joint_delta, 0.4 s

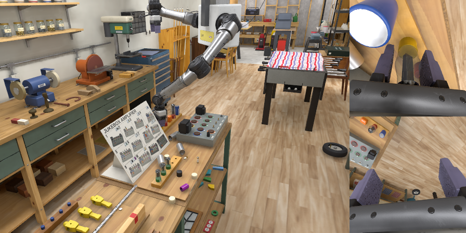R joints 106 45 -87 121 -73 97 -103, 415 -170 627, 0 0 -100, 0 -100 0, 94. L joints 53 24 -98 55 72 -53 47, 535 219 79, 0 0 -100, 12 -99 0, 43. Torso joints 659. Base. Camera 988 1692 808, -32 -86 -41, -93 36 -2

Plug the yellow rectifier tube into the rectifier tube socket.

L503504500509498497505457 B500500500
